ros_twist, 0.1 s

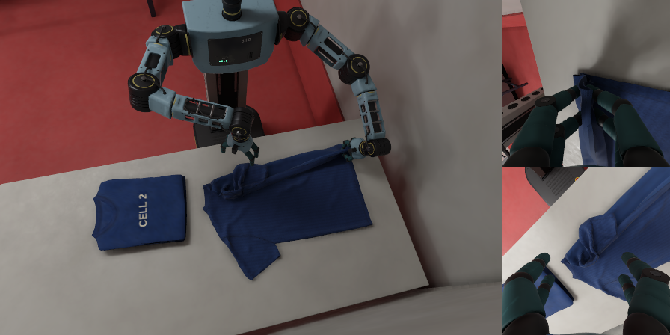R 469 -56 237, 1 0 -100, 62 78 0, 100, tips 19 -58 131, 19 58 131, -19 58 131, -19 -58 131. L 463 422 49, -42 -12 -90, 91 1 -42, 0, tips 19 4 131, 19 -10 133, -19 1 129, -19 14 130. Base. Camera 966 -187 1362, -36 13 -93, 22 97 5

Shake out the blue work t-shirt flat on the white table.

right_twist: {linear: {x: -0.071, y: 0.035, z: 0.026}, angular: {x: -0.02, y: 0.00, z: 0.62}}
right_gripper: {position: 0.100}
right_thumb: {thumb_x: 0.000, thumb_y: 0.000, thumb_z: 0.000}
right_index: {index_x: 0.000, index_y: 0.000, index_z: 0.000}
right_middle: {middle_x: 0.000, middle_y: 0.000, middle_z: 0.000}
right_ring: {ring_x: 0.000, ring_y: 0.000, ring_z: 0.000}
left_twist: {linear: {x: 0.000, y: 0.000, z: 0.000}, angular: {x: 0.00, y: 0.00, z: 0.00}}
left_gripper: {position: 0.000}
left_thumb: {thumb_x: 0.000, thumb_y: 0.000, thumb_z: 0.000}
left_index: {index_x: 0.000, index_y: 0.000, index_z: 0.000}
left_middle: {middle_x: 0.000, middle_y: 0.000, middle_z: 0.000}
left_ring: {ring_x: 0.000, ring_y: 0.000, ring_z: 0.000}
cmd_vel: {linear: {x: 0.000, y: 0.000}, angular: {z: 0.00}}
